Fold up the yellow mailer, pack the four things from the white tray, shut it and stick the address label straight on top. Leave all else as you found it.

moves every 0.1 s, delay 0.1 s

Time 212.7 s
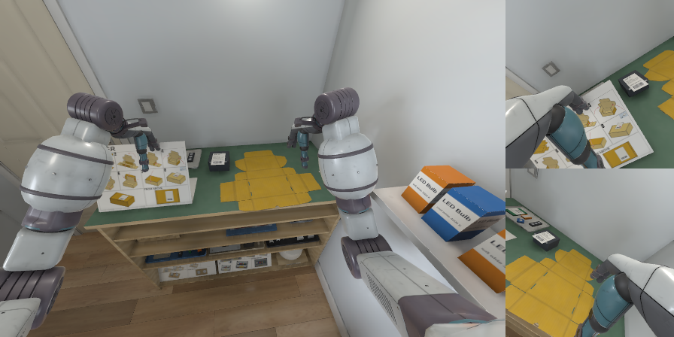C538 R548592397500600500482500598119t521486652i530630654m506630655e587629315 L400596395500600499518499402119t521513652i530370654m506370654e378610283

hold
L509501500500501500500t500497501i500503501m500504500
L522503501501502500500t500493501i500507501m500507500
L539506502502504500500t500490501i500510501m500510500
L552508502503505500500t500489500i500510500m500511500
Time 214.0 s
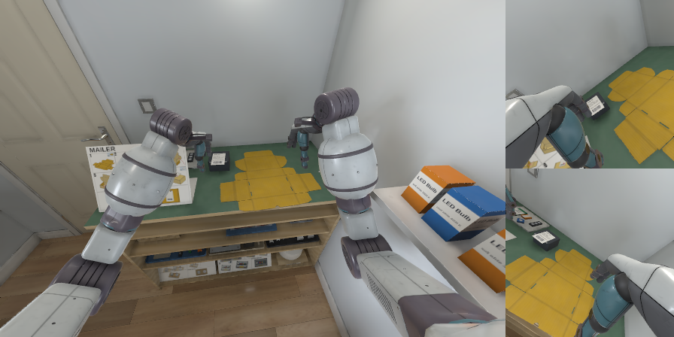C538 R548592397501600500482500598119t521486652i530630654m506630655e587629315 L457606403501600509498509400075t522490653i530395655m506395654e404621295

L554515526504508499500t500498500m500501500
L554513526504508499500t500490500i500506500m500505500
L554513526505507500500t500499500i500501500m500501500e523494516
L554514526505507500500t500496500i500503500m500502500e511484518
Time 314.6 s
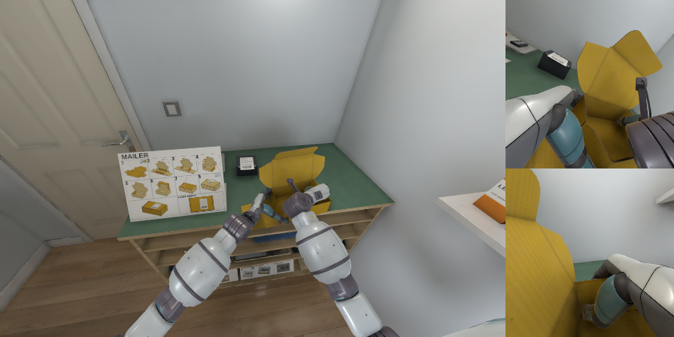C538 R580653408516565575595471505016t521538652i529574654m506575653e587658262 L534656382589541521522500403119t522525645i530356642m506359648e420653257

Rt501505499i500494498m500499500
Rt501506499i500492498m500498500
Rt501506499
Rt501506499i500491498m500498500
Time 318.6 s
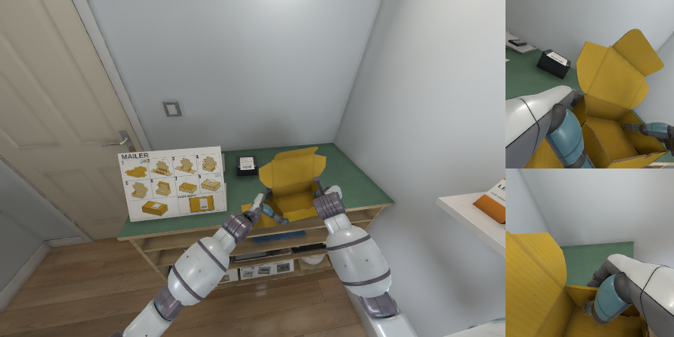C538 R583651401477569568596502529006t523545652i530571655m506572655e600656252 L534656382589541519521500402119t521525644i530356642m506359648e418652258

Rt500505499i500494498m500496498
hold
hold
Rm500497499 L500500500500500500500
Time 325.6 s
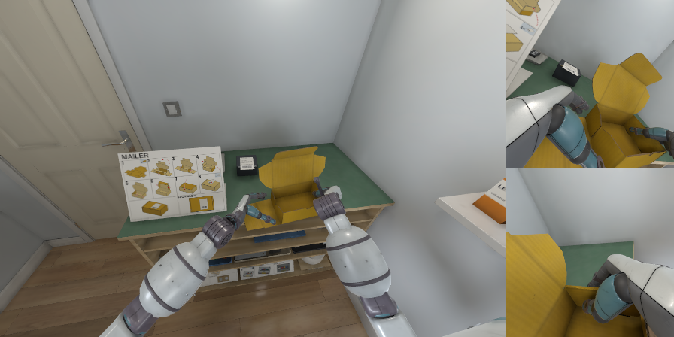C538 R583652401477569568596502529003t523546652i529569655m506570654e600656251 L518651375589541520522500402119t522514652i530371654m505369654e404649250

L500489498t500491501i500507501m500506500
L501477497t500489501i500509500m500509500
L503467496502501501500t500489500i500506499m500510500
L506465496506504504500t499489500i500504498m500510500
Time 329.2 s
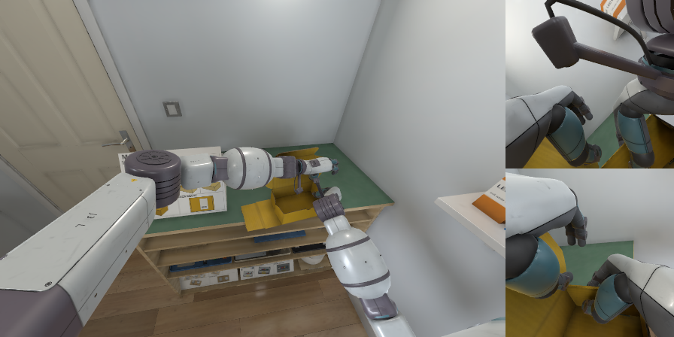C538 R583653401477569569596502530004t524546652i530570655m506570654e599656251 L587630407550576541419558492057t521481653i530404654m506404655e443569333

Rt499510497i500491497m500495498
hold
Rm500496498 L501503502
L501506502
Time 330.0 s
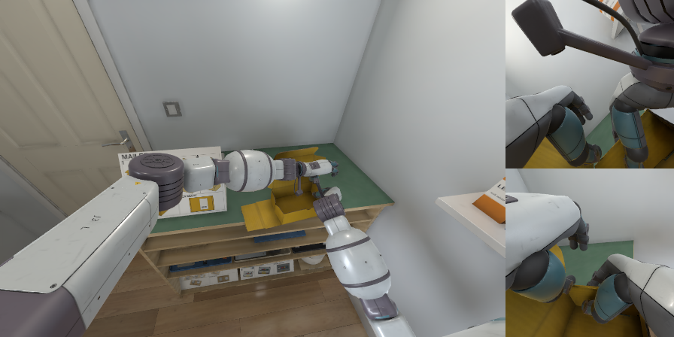C538 R583653401477569569596502529004t524545652i531570655m505570654e599656251 L587633408550576541419558492057t521481653i530404654m506404655e445572333

L500509501
L500509501
L500508501
L500507502t503506501
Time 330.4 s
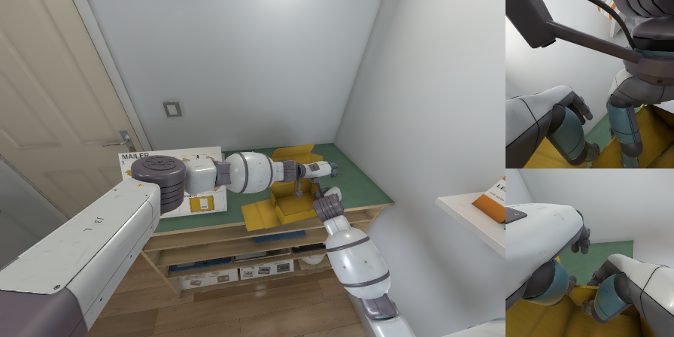C538 R583653401477569569596502529004t524545652i531570655m505570654e599656251 L587635408550576541418557492050t519475652i530404654m506404655e445573333

Lt503508502
Lt504510502
Lt504512502
L500507502t505513501
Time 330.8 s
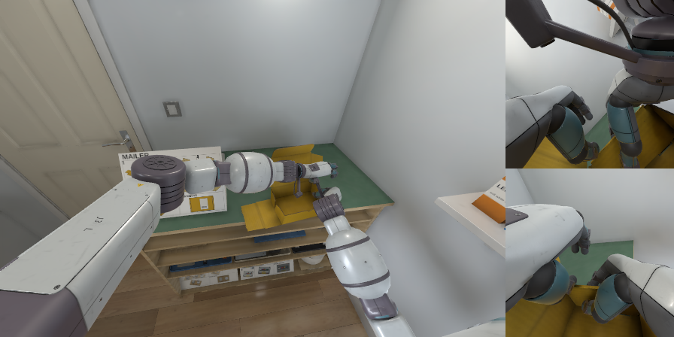C538 R583653401477569569596502529004t524545652i531570655m505570654e599656251 L587635408549577541418557492050t519475653i530404654m506404655e446572333

L500509502t505513501
L500511502t506514501
L500512502t506516501
Lt507517501
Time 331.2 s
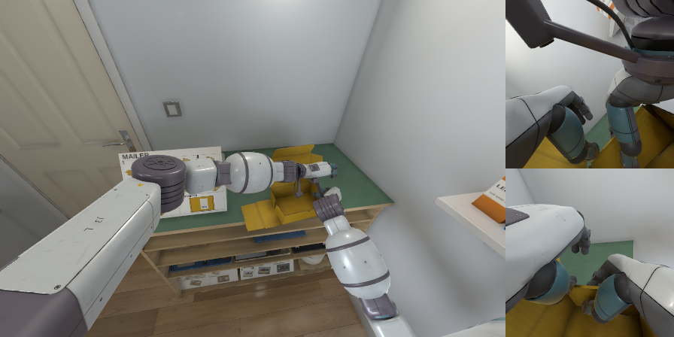C538 R584653401478569569596502529004t524545652i531570655m505570654e599656251 L587636408549577541418557492050t519474653i530404654m506404655e446572333

Lt508519501
Lt509520501
Lt509521500
L501512503t510523500
Rt498510497 L500513503t510524500
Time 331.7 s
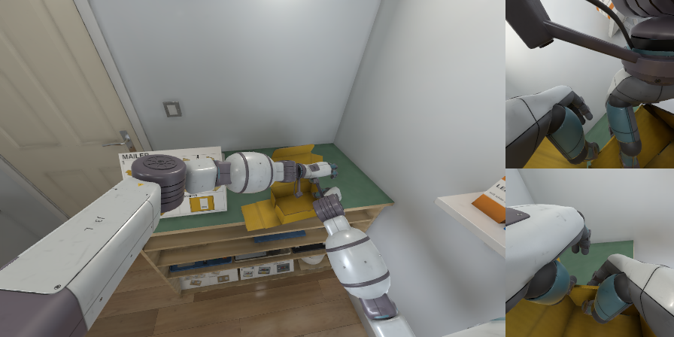C538 R583654401478569569596502529004t524545652i531570655m505570654e599656251 L587636408549577541418557492050t519474652i530404654m506404655e446572333

L499515502t511524501
L499517502t511525501
L499518502t511526501
Lt512528501
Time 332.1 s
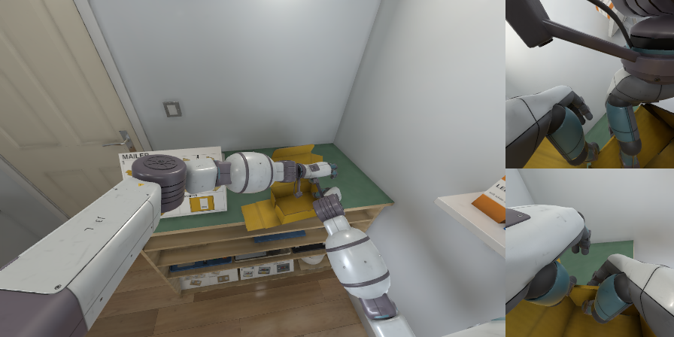C538 R584654402478569569596502529005t524545652i531570655m505570654e599656252 L587636408549577542418556492050t519474652i530404654m506404655e446572333

Lt513530501
Lt514532501
Lt515533500
Lt515534500
Lt516535499
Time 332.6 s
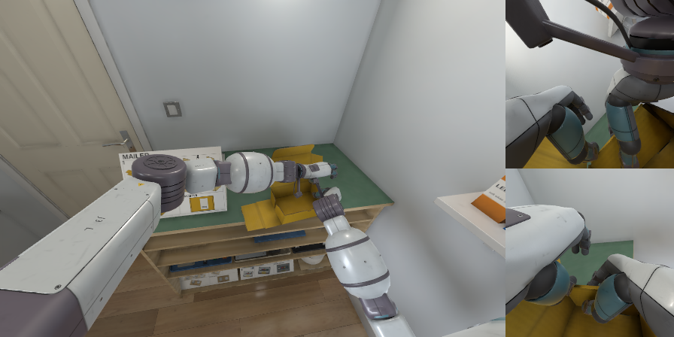C538 R584654402478569569596502529005t524545652i531570655m505570654e599656252 L587636408549577542418556493051t519475652i530404654m506404655e446572334

Lt516536499
Rt498513495i499489496m501495498 Lt517535499
Rt499522492i498484494m501492497 L499519502t517535498
Rt500524490i498482493m501491496
Rt500525490i499481492 Lt518536498
Lt519535498
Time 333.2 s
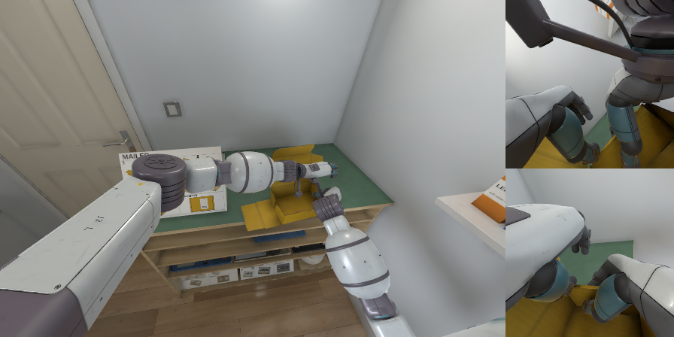C538 R583654401478569569596502529003t523546652i530570655m506570654e599656252 L587635408549577542418556493052t520476653i530404654m506404655e446572334

Lt518535498
Lt517533498
Lt516531498
Lt514529498
Lt513528498
Lt510527499
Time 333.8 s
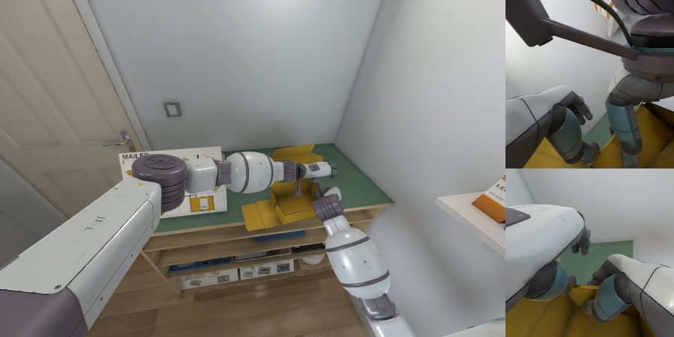C538 R583653401478569569596502529003t523546652i531569655m506570654e599656251 L587636408549577542418556493050t520474651i530404654m506404655e446572333

Lt510525499
R501502502500500500500
Lt509524500
Lt507524500
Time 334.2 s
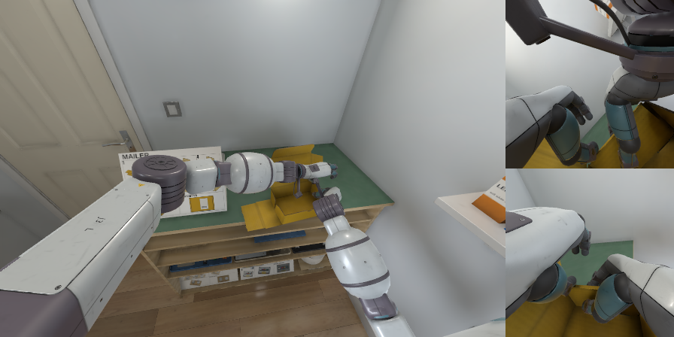C538 R584653401478569569596502529003t523546652i531569655m506570654e599656251 L587636408549577542418556493049t519473650i530404654m506404655e446572333

Lt505523500
Rt500521492i499485494m500493497
Rt500509497i499494498m500497499
Rt500499500i500501500m501500500 Lt506522501
Rm500501500
hold
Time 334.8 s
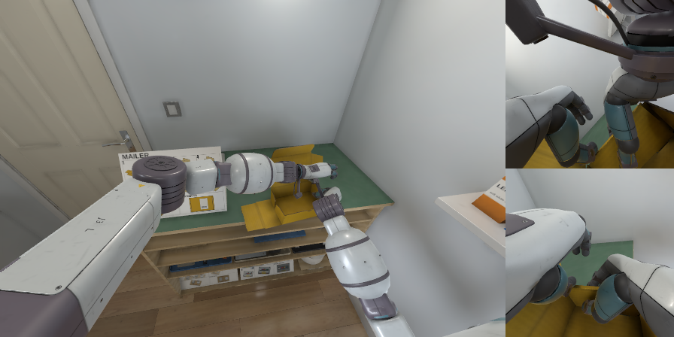C538 R583653401478569569596502529006t523543653i530570655m506571654e599656251 L587636408549577542418557492050t517474649i530404654m506404655e446573333

Rt500500499i500501500m500501500
Rt500499500i500502500m500503500 Lt506521501
Rt500497500i500504500m500504500
Rt500497500
Ri500502500
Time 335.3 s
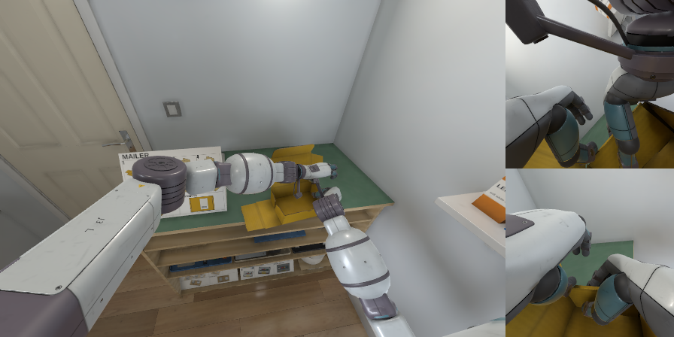C538 R583653401478569569596502529013t523541652i531574655m506574654e599656251 L587637408549577542418557492049t517473649i530404654m506404655e446573333

Rt500499500i500503500m500501500
Rt499500501m500501500
Ri499501500m500501500
Rm500501500
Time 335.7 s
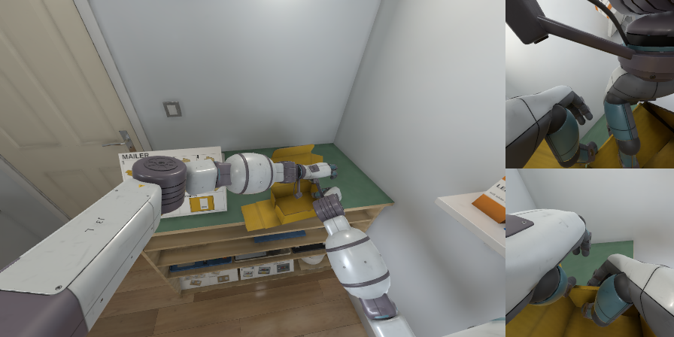C538 R584653401478569569596502529017t522539653i530577655m506576654e599656251 L587637408549577542418557492049t517473649i530404654m506404655e446573333

hold
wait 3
R500502503499500500500
R500503504
hold
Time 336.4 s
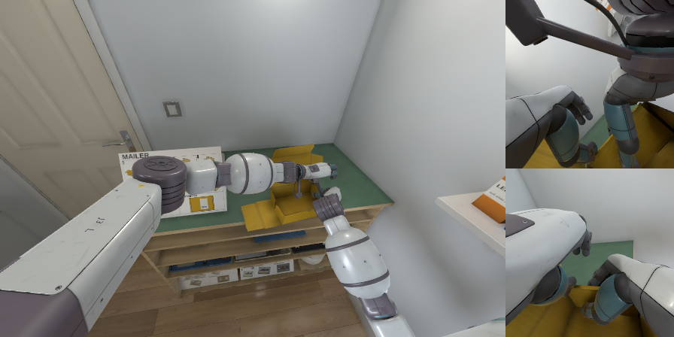C538 R583653402478569569596502529016t522539653i530576655m506577654e599656252 L587637408549577542418557492049t517473649i530404654m506404655e446573333

R500503502
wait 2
L499510502
L499504502
L500497502
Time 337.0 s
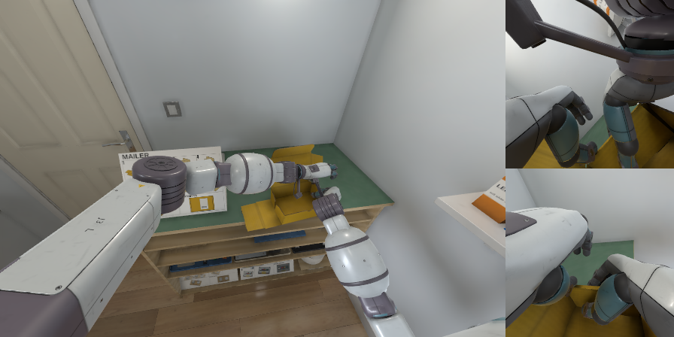C538 R583654402478569568596502529016t522539653i530576655m506577654e599656252 L587636407549577541418557492050t517474649i530404654m506404655e446573333

L499492502
L499490501t503513500
L499488500t501507500
L500491500t498501500
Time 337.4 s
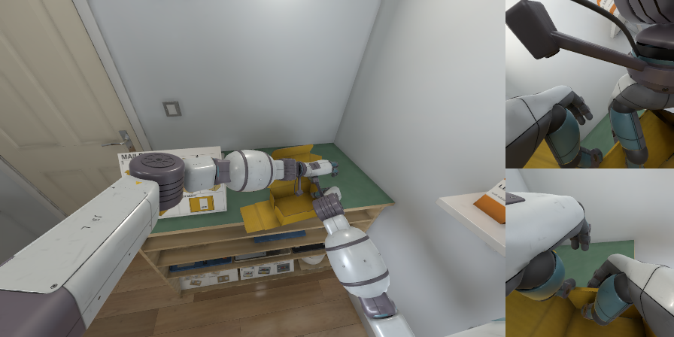C538 R583653401478569568596502529018t521538654i530576655m506577654e599656251 L587632407549576541418557492067t522491650i530404654m506404655e444570333

Lt500492503
Lt498489503
Lt500491502
L500501500t501495501
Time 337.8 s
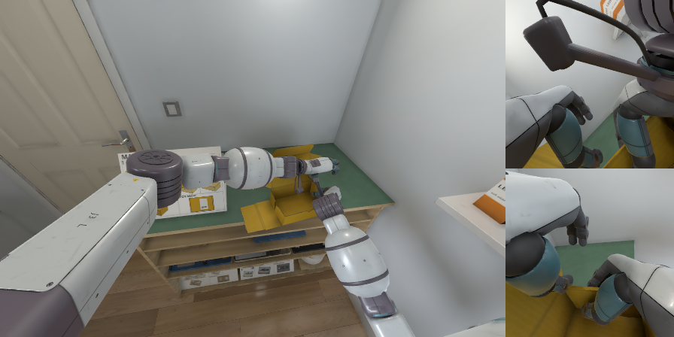C538 R583653402478569569596502529017t522539654i530576655m506577654e599656251 L587630407550576541419558492060t520484653i530404654m506404655e444569333

Lt501498500
hold
L499503499
hold
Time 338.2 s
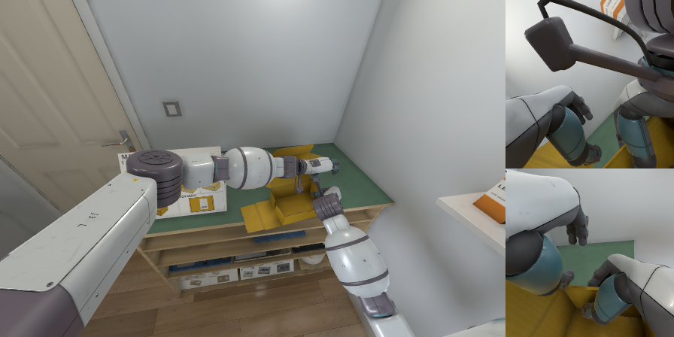C538 R583654402478569568596502529017t522539654i530576655m506577654e599656251 L587630407550576541419558492056t521480653i530404654m506404655e444569333

hold
Rt499501499
hold
Rt499499499i500502500m500502500
Rt500495500i500506500m500505500
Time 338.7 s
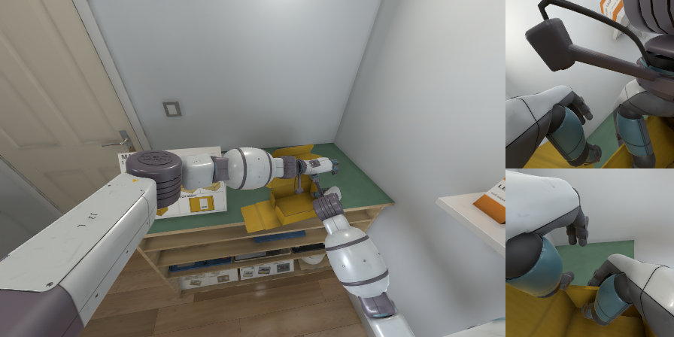C538 R583654402478569568596502529017t521539653i530576655m506577654e599656251 L587630407550576541419558492056t521480653i530404654m506404655e444569333

Rt500494501m500506500
hold
hold
hold
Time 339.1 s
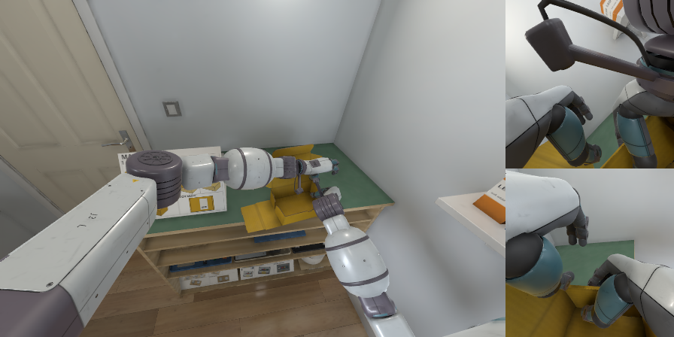C538 R583654402478569568596502529029t521533654i530582655m506583654e599656251 L587630407550576541419558492056t521480653i530404654m506404655e444569333

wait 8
R500499499
R500499498
hold
hold
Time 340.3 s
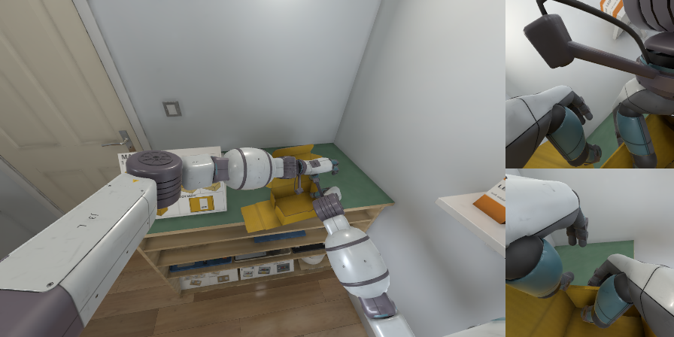C538 R583654401478569568596502529029t521533654i530582655m506583654e599656251 L587630407550576541419558492056t521480653i530404654m506404655e444569333

hold
L487500497
L472499493
R499499500 L456498489
L448498486
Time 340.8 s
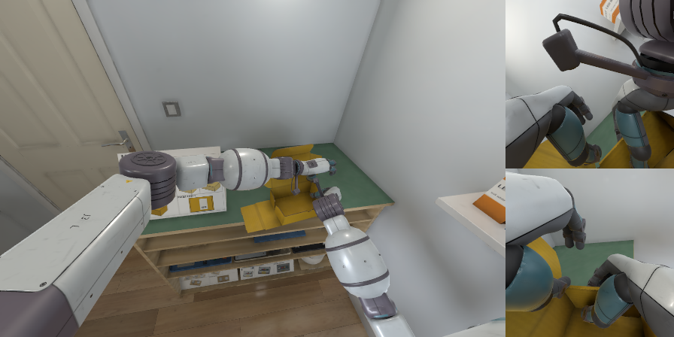C538 R583654401477569568596502529029t521533654i530582655m506583654e598656251 L580630405550576541419557492056t521480653i530404654m506404655e433570331

L444498484500500501500
L445497481501499502500
L448497478503498503500
L449497475504497505500
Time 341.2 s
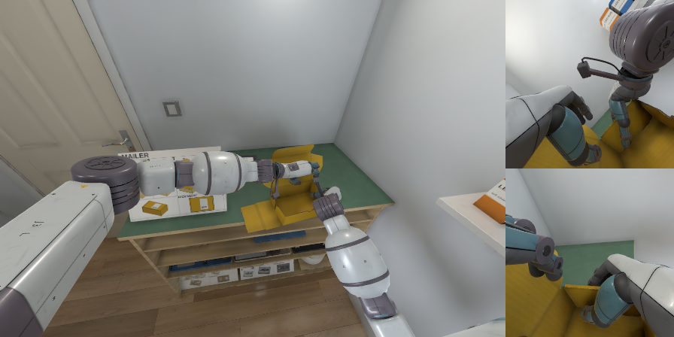C538 R583653401477569568596502529029t521533654i530582655m506583654e599656251 L558629398548576544418556491056t521480653i530404654m506404655e410571325

L450497472505495507500
L452497470507494508500
L456501465510492511500
R500501500 L459503462513490514500
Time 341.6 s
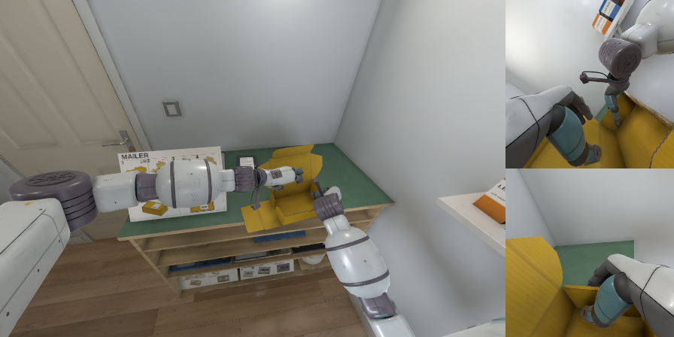C538 R583653401477569568596502529029t521533654i530582655m506583654e599656251 L537628387536576554413549490056t521480653i530404654m506404655e389576313

R498500502502501499500 L461503459515488516500e469523470
R495501504503502498500 L461505458515487516500e475521473
R493500506504503498500 L462507459515487516500e481521475
R494498507505503497500 L464511459515487517500e487523477
